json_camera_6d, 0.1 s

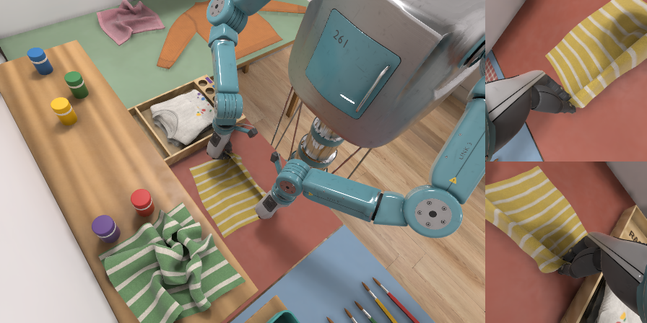R -49 -25 978, 29 21 93, -74 67 8, 0, tips 13 42 125, 22 49 125, 4 51 125. L 92 138 899, 30 21 93, 74 -67 -8, 0, tips 16 -40 126, 21 -53 126, 7 -50 127. Base. Camera 866, 11 -51 -85
{"right": {"position": [-0.049, -0.025, 0.978], "rotation": [0.608, 0.710, -0.354, -0.737, 0.671, 0.080], "gripper": 0.000, "thumb": [0.013, 0.042, 0.125], "index": [0.022, 0.049, 0.125], "middle": [0.004, 0.051, 0.125]}, "left": {"position": [0.092, 0.138, 0.899], "rotation": [-0.608, -0.712, 0.351, 0.737, -0.671, -0.085], "gripper": 0.000, "thumb": [0.016, -0.040, 0.126], "index": [0.021, -0.053, 0.126], "middle": [0.007, -0.050, 0.127]}, "base": [0.000, 0.000, 0.000]}

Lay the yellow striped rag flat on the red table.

{"right": {"position": [-0.047, -0.027, 0.978], "rotation": [0.608, 0.713, -0.350, -0.740, 0.668, 0.075], "gripper": 0.012, "thumb": [0.015, 0.028, 0.124], "index": [0.022, 0.069, 0.126], "middle": [0.004, 0.072, 0.126]}, "left": {"position": [0.094, 0.137, 0.899], "rotation": [-0.609, -0.712, 0.351, 0.736, -0.671, -0.085], "gripper": 0.011, "thumb": [0.015, -0.028, 0.125], "index": [0.021, -0.070, 0.126], "middle": [0.005, -0.072, 0.127]}, "base": [0.000, 0.000, 0.000]}
